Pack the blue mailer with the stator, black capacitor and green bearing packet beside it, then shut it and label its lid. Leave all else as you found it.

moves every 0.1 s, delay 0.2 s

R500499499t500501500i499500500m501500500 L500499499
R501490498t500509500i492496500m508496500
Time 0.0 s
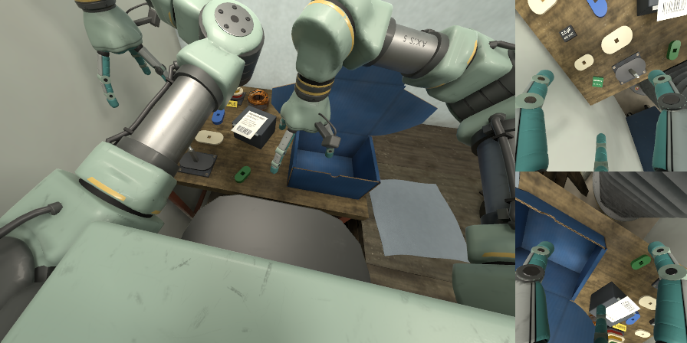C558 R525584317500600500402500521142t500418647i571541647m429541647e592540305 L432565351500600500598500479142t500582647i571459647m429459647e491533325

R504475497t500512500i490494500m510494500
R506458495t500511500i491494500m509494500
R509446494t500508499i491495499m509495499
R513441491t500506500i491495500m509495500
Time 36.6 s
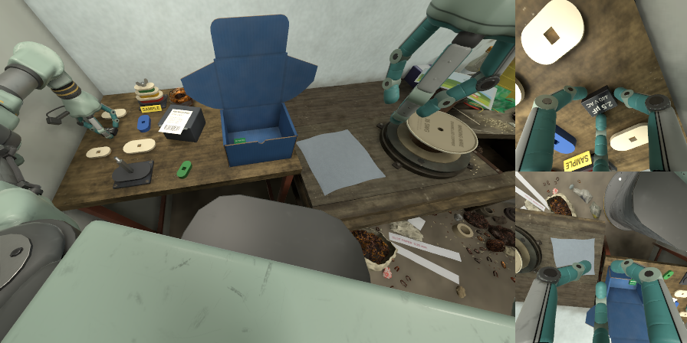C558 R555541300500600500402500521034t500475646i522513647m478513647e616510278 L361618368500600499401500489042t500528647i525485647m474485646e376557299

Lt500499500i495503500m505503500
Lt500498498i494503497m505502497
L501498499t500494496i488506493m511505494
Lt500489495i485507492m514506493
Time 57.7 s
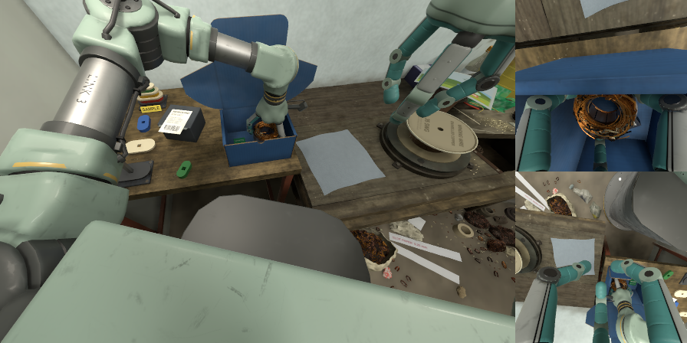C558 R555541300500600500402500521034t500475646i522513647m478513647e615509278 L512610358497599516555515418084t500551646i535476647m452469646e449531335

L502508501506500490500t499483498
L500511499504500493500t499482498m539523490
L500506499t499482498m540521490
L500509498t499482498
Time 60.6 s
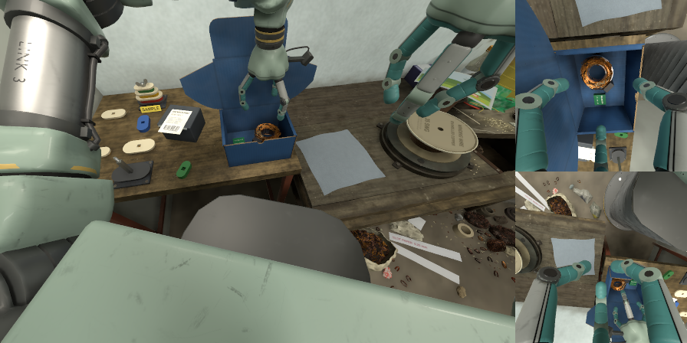C558 R555541300500600500402500521034t500475646i522513647m478513647e615509278 L509580354501600501558500419104t500560647i552470647m448470647e442513329

B489492540
B485489554
B482486565
B481485572
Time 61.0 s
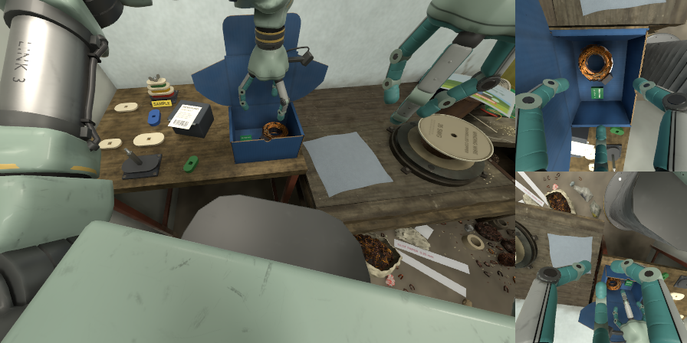C558 R555541299500600500402500521034t500475646i522513647m478513647e615509277 L509580353501600501558500419104t500560647i552470647m448470647e442513328

B481485573
B481485570
B483486563
B486489552
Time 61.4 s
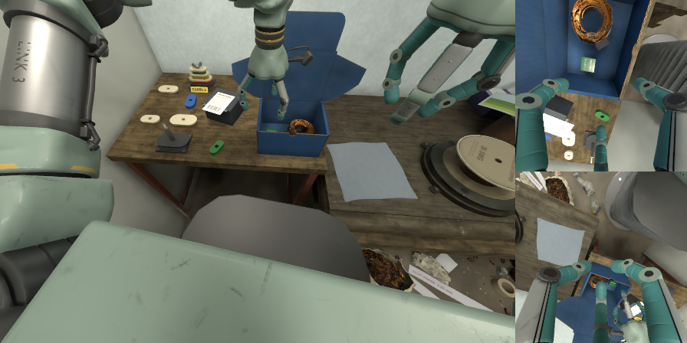C558 R555541300500600500402500521034t500475646i522513647m478513647e615509278 L509580354501600501558500419104t500560647i552470647m448470647e442513329

B491493537
B495496519
hold
hold
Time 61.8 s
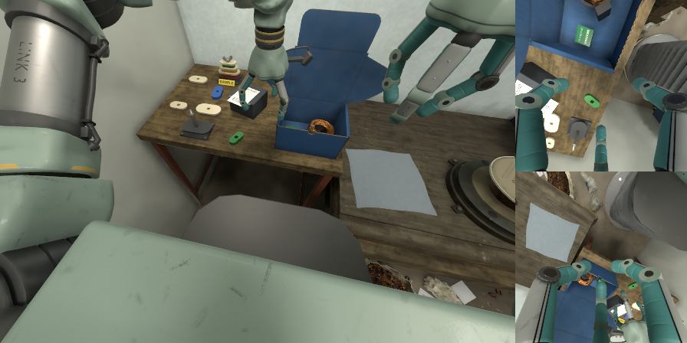C558 R555541300500600500402500521034t500475646i522513647m478513647e615509278 L509580354501600501558500419104t500560647i552470647m448470647e443513330

hold
hold
hold
R499497498 L499497498
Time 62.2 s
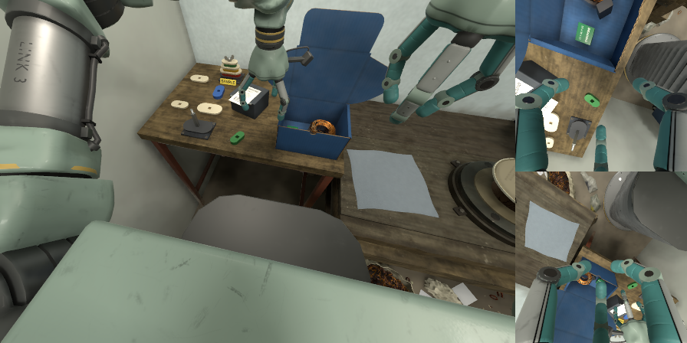C558 R555541300500600500402500521034t500475646i522513647m478513647e615509278 L509580354501600501558500419104t500560647i552470647m448470647e442513329

R499494499e500495501 L499494499e502497501
R499488500e500490501 L500488500e502491501
R499481499e500483501 L500481500e502484502
R499476499e500478501 L500476499e502480501
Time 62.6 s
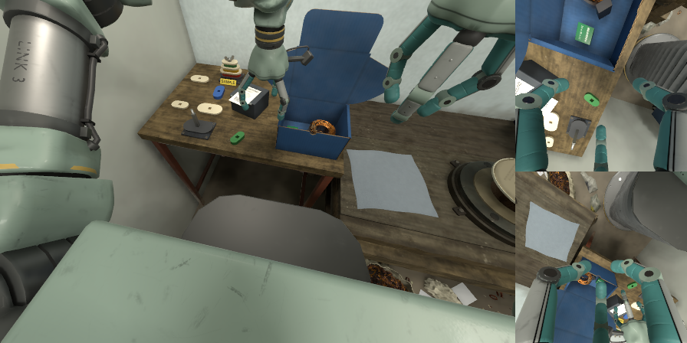C558 R555541300500600500402500521034t500475646i522513647m478513647e615509278 L509580354501600501558500419104t500560647i552470647m448470647e442513329

R499471498e499473499 L499471498e502476500
R499470499e499473499 L499470498e502476500
R499472499e499475500 L499472499e502477500
R499475499e500477501 L499475499e502478501
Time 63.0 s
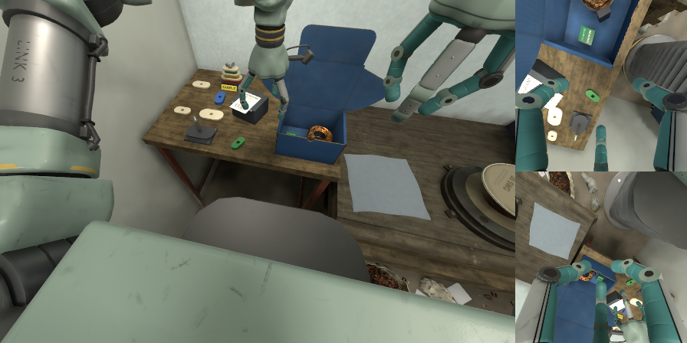C558 R555539300500600500402500521034t500475646i522513647m478513647e614508277 L509579354501600501558500419104t500560647i552470647m448470647e442512328

R500476499e500477501 L499475499e502478501
R500475499e500476501 L499474499e502478501
R499475499e500477501 L499475499e502478502
R499474499e500476501 L500474499e502478502
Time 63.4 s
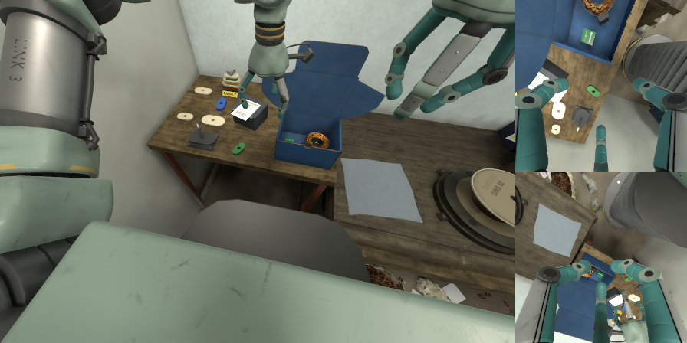C558 R555539300500600500402500521034t500475646i522513647m478513647e614508277 L509578354501600501558500419104t500560647i552470647m448470647e442512328

R499474498e500475501 L500474499e502477502
R499473498e500475501 L499473499e502476501
R499473499e500475501 L499473499e502476501
R499474499e500476501 L499473499e502477501
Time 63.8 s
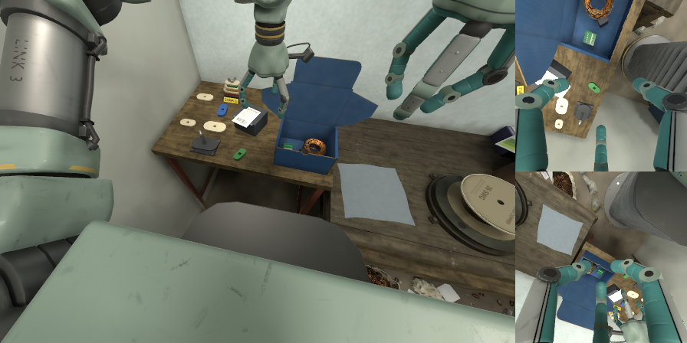C558 R555539300500600500402500521034t500475646i522513647m478513647e614508277 L509578354501600501558500419104t500560647i552470647m448470647e442512328

R499474499e500476501 L499474499e502478501
R499475498e500477501 L499475499e502478501
R499475499e500476501 L499475498e502478501
R499475499e500476501 L499475498e502478502
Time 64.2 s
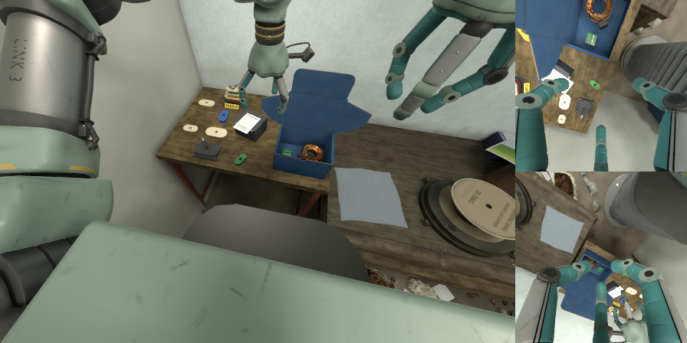C558 R555539300500600500402500521034t500475646i522513647m478513647e614509277 L509578354501600501558500419104t500560647i552470647m448470647e442513328

R499475499e500476501 L500474498e502478502
R499475498e500477501 L499475499e502478502
R499478498e501479502 L499478499e502480502
R499483499e501483503 L499483499e502483503
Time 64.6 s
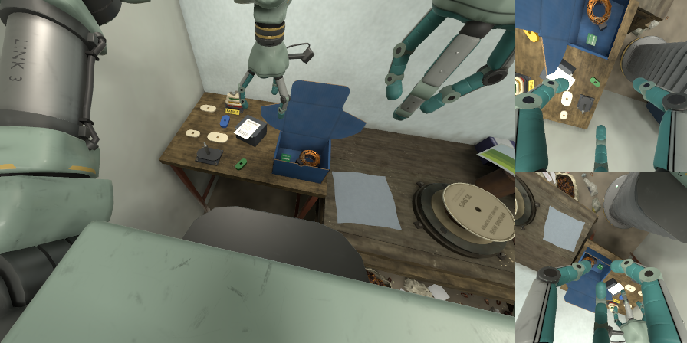C558 R555539300500600500402500521034t500475646i522513647m478513647e614509277 L509578353501600501558500419104t500560647i552470647m448470647e442513328

R499490499e501490503 L499490499
hold
hold
hold
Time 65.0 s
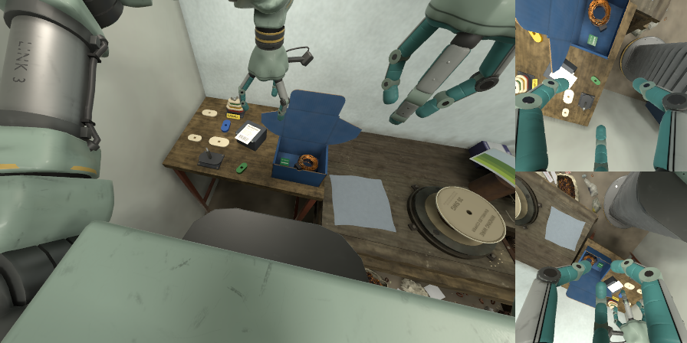C558 R555541300500600500402500521034t500475646i522513647m478513647e615510278 L509581354501600501558500419104t500560647i552470647m448470647e442513329

hold
hold
hold
R506506512504497505500 L498501504502508499500t500492500i493505500m507504500
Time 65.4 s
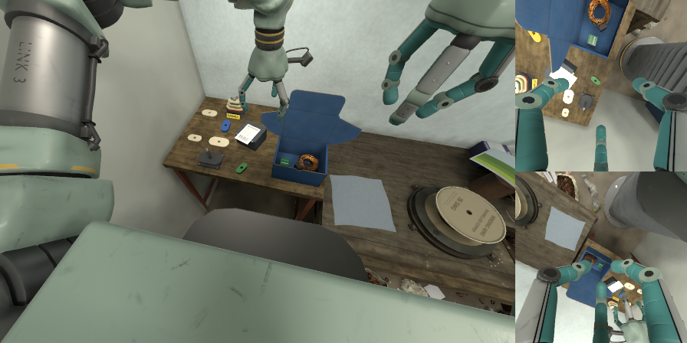C558 R555541300500600500402500521034t500475646i522513647m478513647e615510278 L509580354501600501558500419104t500560647i552470647m448470647e442513329

R513515526507494510500 L497505509504517499500t500489500i490507500m510506500
R522525542511491516500 L496508515507525498500t500490500i490506500m511506500
R526530551513489519500 L497509516508529498500t500493500i490506500m510506500
R529534556516488521500 L496509517508531497500t500496500i490506500m510506500
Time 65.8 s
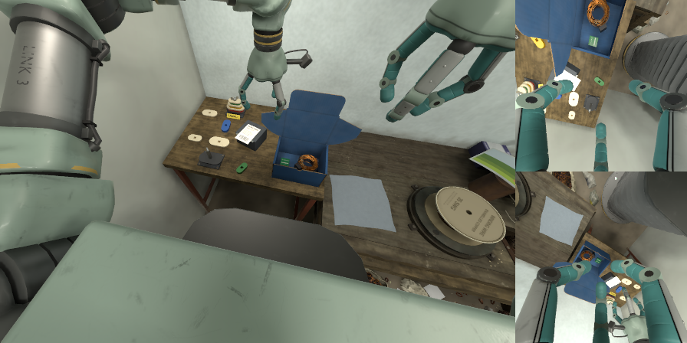C558 R557544306493600505402492517034t500475646i522513647m478513647e618514277 L508582356502600503548502412088t500552647i545474647m455474647e441515330

R529534556517487521500 L495509515508532497500t500496500i490506500m510506500
R528534555517487521500 L494508514509532497500t500489500i490506500m510506500
R527534556517487521500 L494507513509532497500t500488500i490506500m510506500
R527535556517488522500 L495507513509532497500t500488500i491505500m509505500
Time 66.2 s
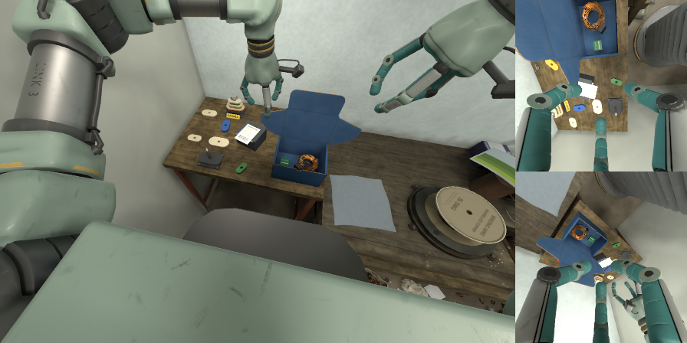C558 R567557326466592519406465498034t500475646i522513647m478513647e629534272 L507585362509599511511510401067t500546647i534480647m466480647e436523332

R528535557517488522500 L495507513508531497500t500488500i495502500m504503500
R528536558516488522500 L495507513508532497500t500495500i497502500m503502500
R527535557516488521500 L495507512508531497500t500495500i498501500
R522532552515489519500 L495506511508530498500t500495498i492505497m508505497
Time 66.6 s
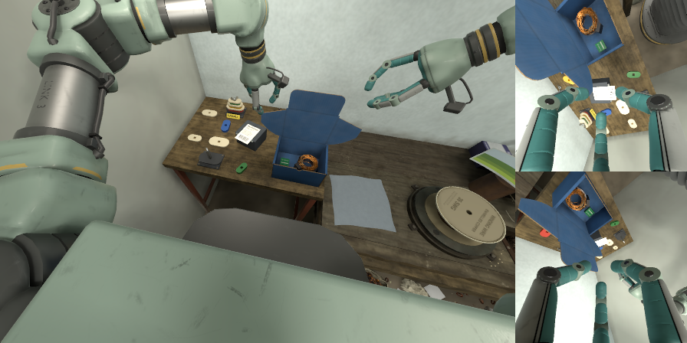C558 R577569347439574529421444475034t500475646i522513647m478513647e633553269 L506588368518597516473521406043t500531647i525485647m475486647e430532333

R518528545513491516500 L495505510508527498500t500498500i499500500m501500500
R508524537510493512500 L496504509507526498500
R495521528507495508500 L495505510508528497500
R481518519505497505500 L495506510508531497500
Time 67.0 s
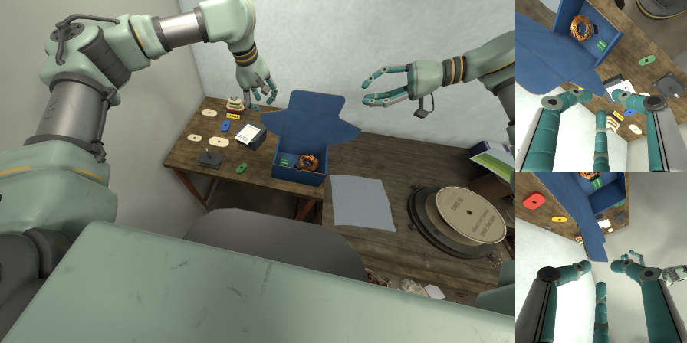C558 R585582367419551530441434454034t500475646i522513647m478513647e624565280 L505591372528595517440531427036t500527646i522487646m478487646e424543333

R472516513 L495507511508532497500i501500500
R470514509 L495506512508532497500
R471513508 L496506512509532497500
R477509506 L496507512509532497500
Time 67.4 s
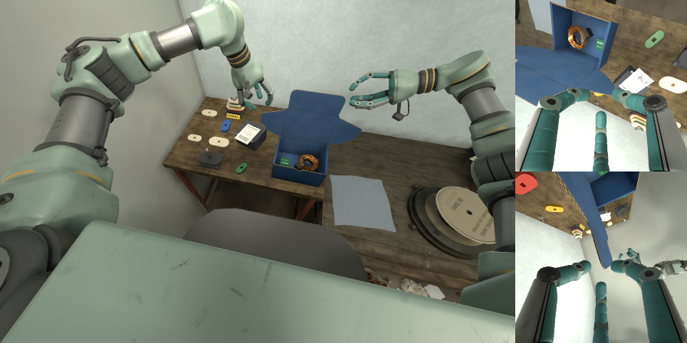C558 R578589373416546530446433449034t500475646i522513647m478513647e618569286 L504594376537592513418539458039t500528647i523486646m477486646e422551333

R486505503 L497507513509532497500
L497507513509532498500
L496507514509532498500
L496508514509532497500
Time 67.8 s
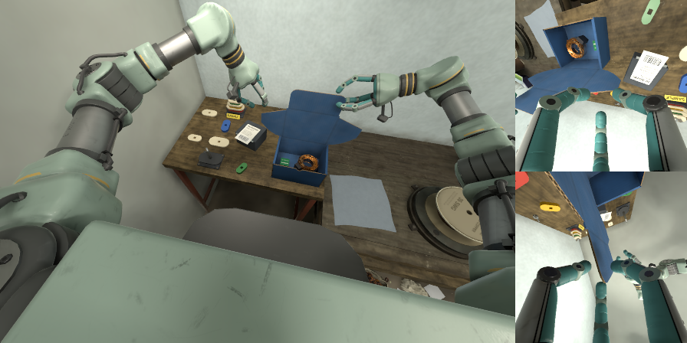C558 R572592376416546530445433449034t500475646i522513647m478513647e616572287 L503597381545589506411545497039t500528647i524486646m477486647e424558333

L496508515509532497500
L496509516509532497500
L496509517509532498500
L496509517508530498500
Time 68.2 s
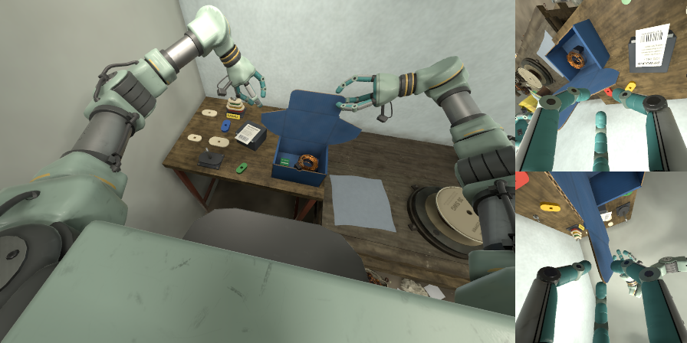C558 R572591376416546530445433449034t500475646i522513647m478513647e615572287 L502600387549587497419546536039t500528647i524486646m477486647e430562334

L497508515507526498500
L497505510506519498500
L498502504504511499500
L498500500
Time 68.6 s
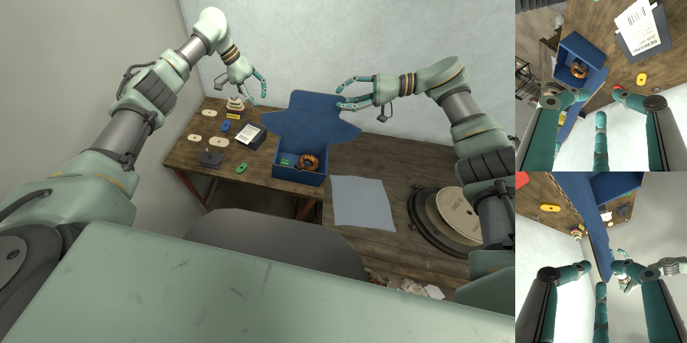C558 R572591375416546530445433449034t500475646i522513647m478513647e615572287 L501603393549587488435545562039t500528647i524486646m477486647e440562335

hold
hold
hold
hold
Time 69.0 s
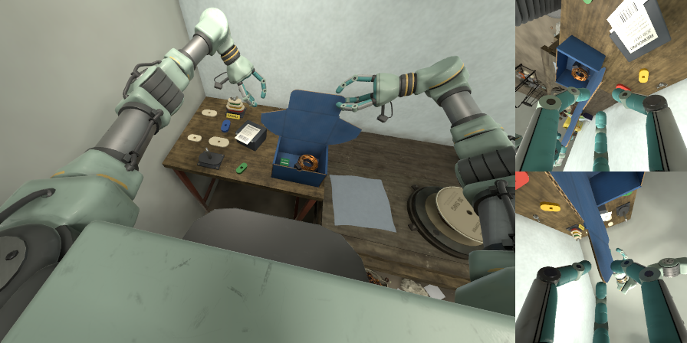C558 R572591375416546530445433449034t500475646i522513647m478513647e616572287 L501604394548587487440543567039t500528647i524486646m477486647e444561336

hold
L499498496
hold
hold
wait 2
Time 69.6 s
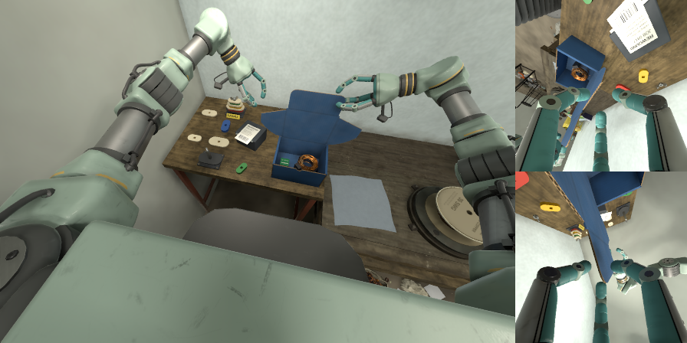C558 R572591375416546530445433449034t500475646i522513647m478513647e616572287 L501604393548587488440543567039t500528647i524486646m477486647e443561336

R499500497t500505500i495497500m505497500
hold
Rt500505500
R498499497t500505500i495497500m505497500
R497499494504500499500t500505500i495497500m505497500
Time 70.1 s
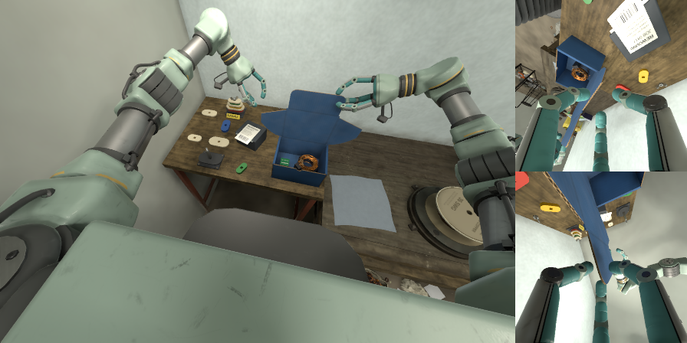C558 R572592375416546530445433449026t500479647i518510647m482510647e616572287 L501604393548587488440543567039t500528647i524486646m477486647e443561336

R497499490508500498500t500505500i495497500m505497500
R496500485514500496500t500505500i495497499m505497499
R496501481518500495500t500505500i495497499m505497499
R495503480521500495500t500505500i495497500m505497500
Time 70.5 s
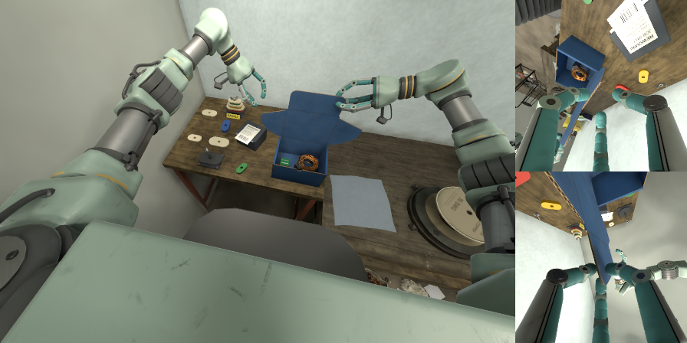C558 R572592373417545532444437445014t500484647i513508647m487508647e617574284 L501604393548587488440543567039t500528647i524486646m477486647e443561336

R495504481522500495500t500505500i500499500m505498500
R495506483522500495500t500505500i501500500m506498500
R495508484522500495500t500505500m508498499
R496510486522500495500i499498499m506499498
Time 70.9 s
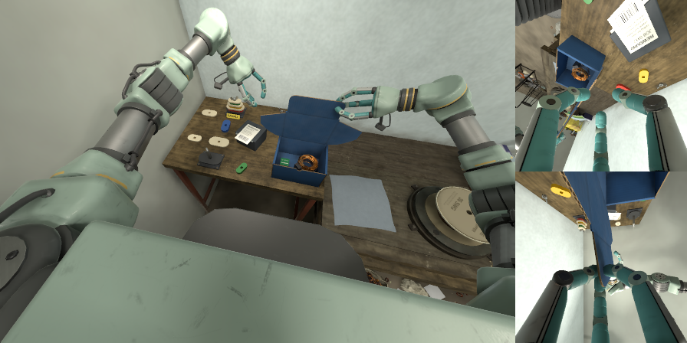C558 R570593367420540545440460431006t500491647i511507647m489504648e625583271 L501604394548587488440543567039t500528647i524486646m477486647e443561336

R496511486523500494500t500502498i493495497m508498496
R496513487523500494500
R496515488522500494500t500503497i492493496m510497494e494529480
R497516491522500495500t500508495i488490492m516495490
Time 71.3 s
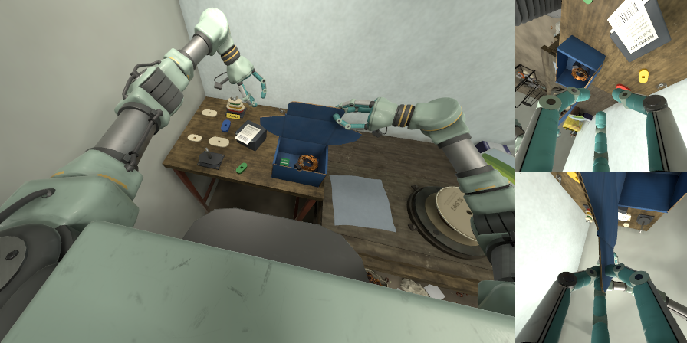C558 R569596363423533554438482423004t500493646i510508647m490503648e626589264 L501604394548587488440543567039t500528647i524486646m477486647e444561336

R497518493522500495500t500511494i486487490m520493488
R498520495522500494500
R498521495522500494500i490487492
R499523497522500494500i491487492m517494490
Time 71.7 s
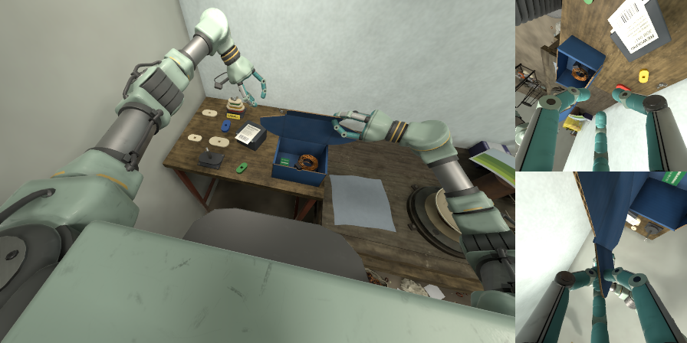C558 R569600361424522562438507422000t500494645i504509645m491501646e625599257 L501604394548587488440543567039t500528647i524486646m477486647e444561337

R499524498521500495500t500511494m517493489
R500523500521501495500i489487491
R500522501521501495500
R500521503522500495500
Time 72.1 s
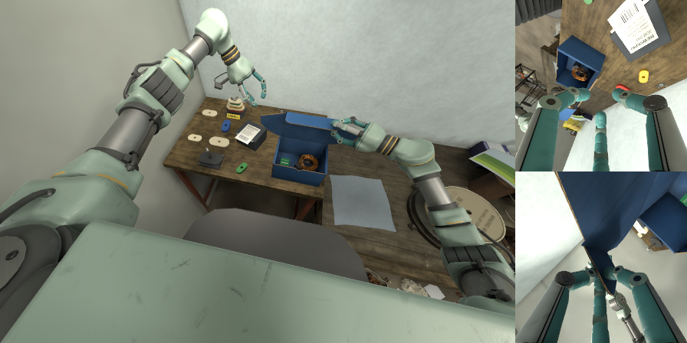C558 R568607359425508566440536428001t500493646i507508646m493502646e618611251 L501604394548587488440543567039t500528647i524486646m477486647e444561337

R500520504521500495500
R501520505521500495500
R501520506520500495500
R501518507517500495500i483489489m516493490
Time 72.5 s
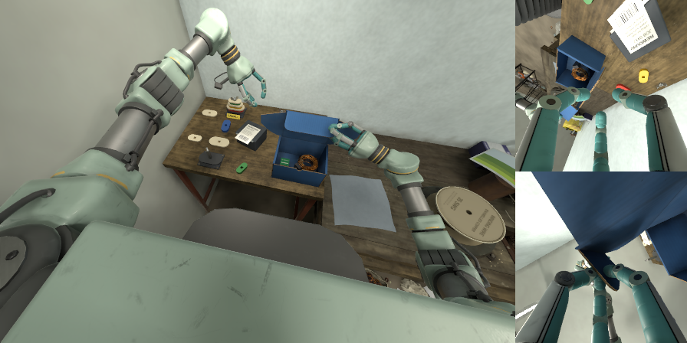C558 R569612361426494567443558442002t500492646i510507647m494501646e609619251 L501604394548587488440543567039t500528647i524486646m477486647e444561337

R501514506512500497500
R500509503
R499504499496500500500
R499498495487500502500
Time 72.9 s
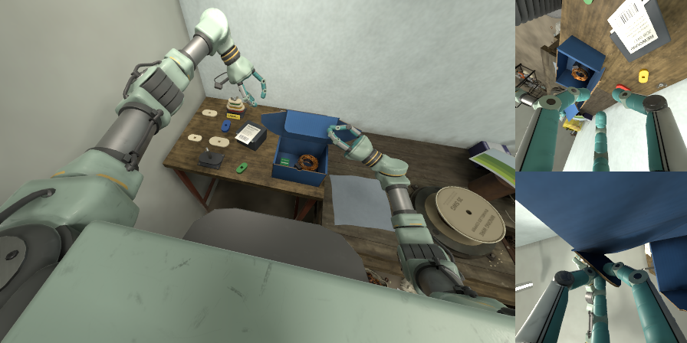C558 R569615363425485565446570453002t500491647i512505647m496501645e604622254 L501604394548587488440543567039t500528647i524486646m477486647e444561337

R498493492480500504500
R498489492477500505500
R498487493476500505500
R498486495477500505500
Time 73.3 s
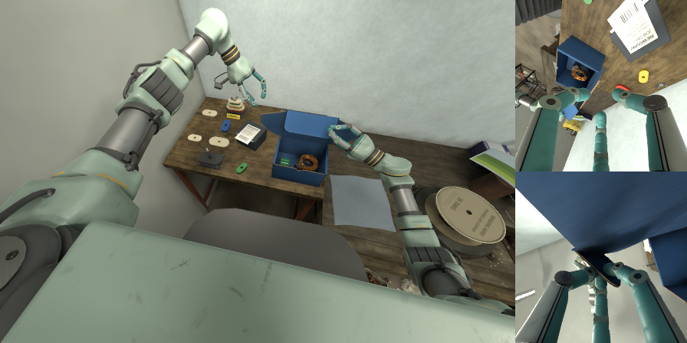C558 R569613361426494567443559443001t500491647i512505647m497502645e608620251 L501604394548587488440543567039t500528647i524486646m477486647e444561336

R499487496480500505500
R499491497486500504500
hold
hold
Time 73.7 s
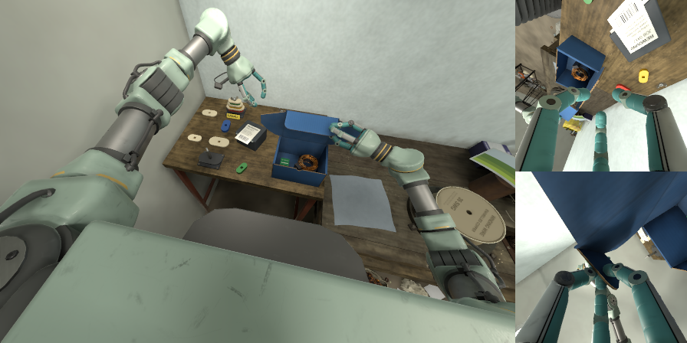C558 R568609359426505567440541431000t500491646i510506647m497502645e616613249 L501604394548587488440543567039t500528647i524486646m477486647e444561336

hold
R499498499497500500500t500513493m512493491
R499497500495500501500t500505496i490494493m505497495
R500495500493500501500t500492499i503502498m491506500
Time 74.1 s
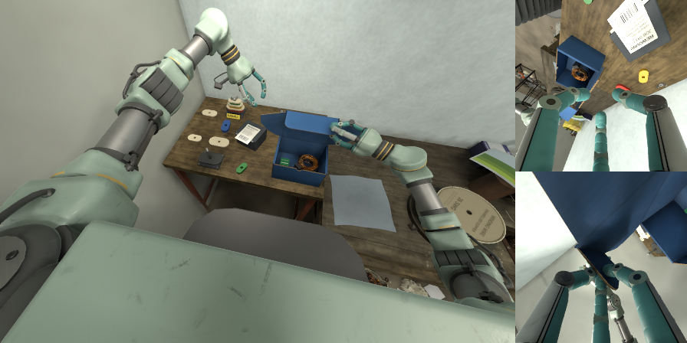C558 R568609359426506567440538430000t500491646i510506647m497502645e617612250 L501604394548587488440543567039t500528647i524486646m477486647e444561336

R502493498493500502500t500483500i512507500m481511502
R510490490492500502500t500481501i514508500m481511503
R520488482492499502500t500484501i512507501
R528487478493497499500t500490500i506504500
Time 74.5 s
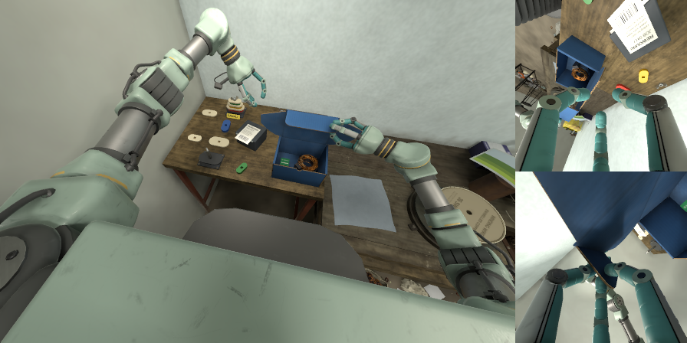C558 R569607359426510566439532427019t500481646i515509646m486508645e619610250 L501604394548587488440543567039t500528647i524486646m477486647e444561336

R532487479495495495500t500496500i502501500
R532489487499489487500t500502500
R532491495502484481500t500504500
R532493501505480476500
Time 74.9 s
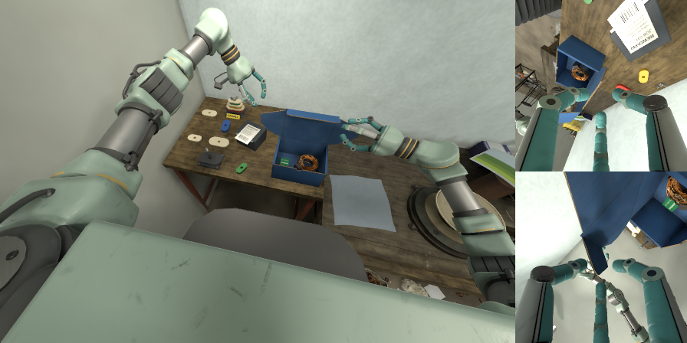C558 R580604352423519561445529422041t500469647i524514646m476513647e628600246 L501604394548587488440543567039t500528647i524486646m477486647e443561336

R532493503506479474500t500502500
R530494504506478473500
R529494505506478472500
R525495507506478472500
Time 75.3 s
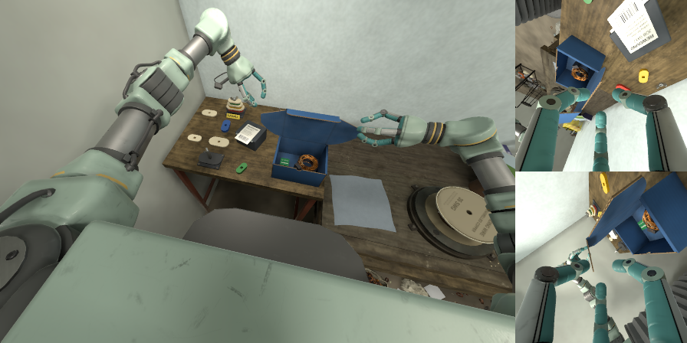C558 R592603352419540542478546414039t500473646i524514646m476513647e632586256 L501604394548587488440543567039t500528647i524486646m477486647e444561336

R522496511506478473500
R517499517505478473500
R514501522505479473500
R509503526506479473500
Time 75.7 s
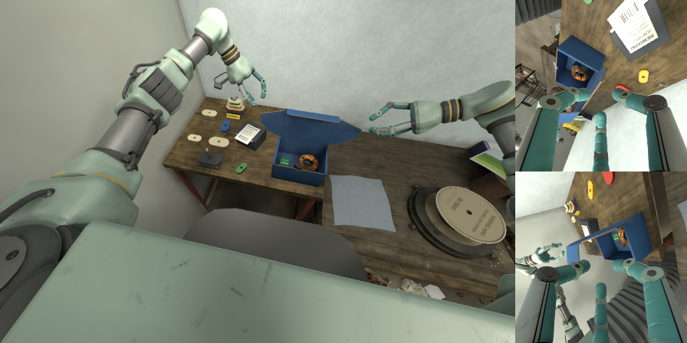C558 R601603356427564525518553417039t500473646i524514646m476513647e629571272 L501604394548587488440543567039t500528647i524486646m477486647e443561336

R505505527506480474500 L500500497
R498511523505483479500 L504509496
R492518517503488484500 L510520494
R486525510502494491500 L514528493
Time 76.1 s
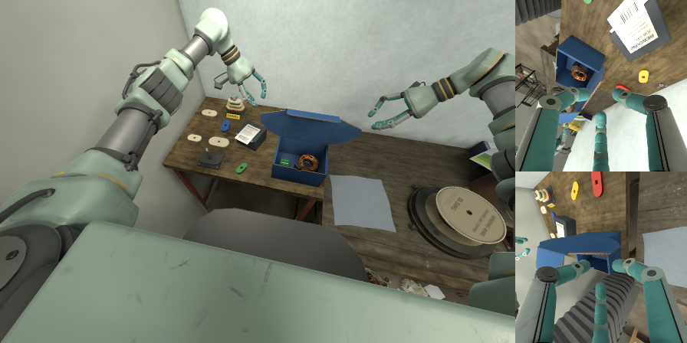C558 R605605364443581514550548428039t500473646i524514646m476513647e621561284 L501604393548587488440543567039t500528647i524486646m477486647e443561336

R484528505 L517529492
R483529502 L516528493
R484525501 L514525493
R488516500 L508516495
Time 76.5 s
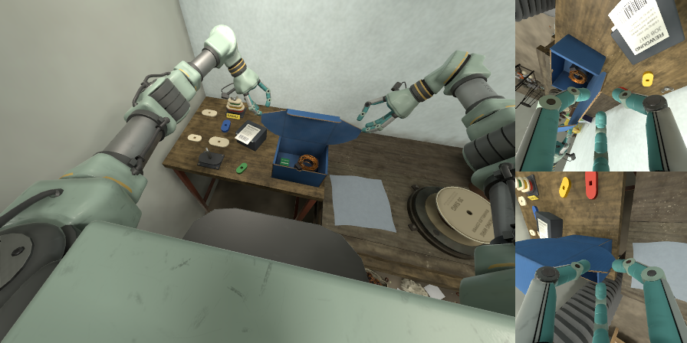C558 R601614368451587512560543433039t500473646i524514646m476513647e613561292 L506614392548587487440543567039t500528647i524486646m477486647e446566335

hold
hold
hold
hold
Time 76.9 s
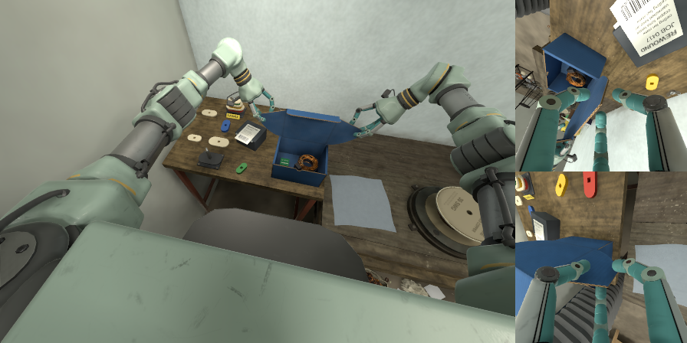C558 R598620369451586512560543433039t500473646i524514646m476513647e611565292 L509620391548587487440543567039t500528647i524486646m477486647e449570334

hold
hold
R498498496
R497498496
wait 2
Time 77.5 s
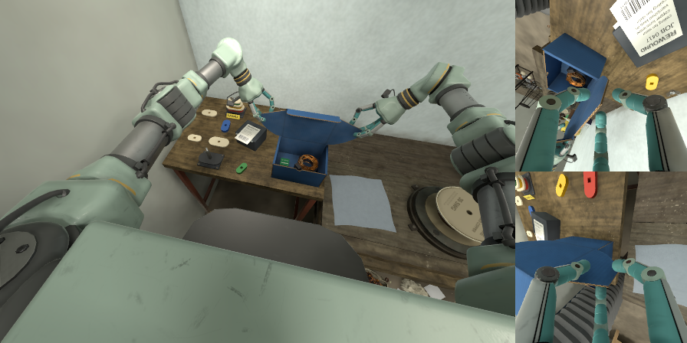C558 R598620369451586512560543433039t500473646i524514646m476513647e611565292 L509620391548587488440543567039t500528647i524486646m477486647e449570334

hold
R499498496t500505500i496498500m505497500 L500499497t500495500i496502500m504503500
R499499495 L501499497
R499499494t500505500i496498500m505497500 Lt500495500i496502500
R499499495500501500500t500505500i496498500m505497499 Lt500495500i496502500m504502500
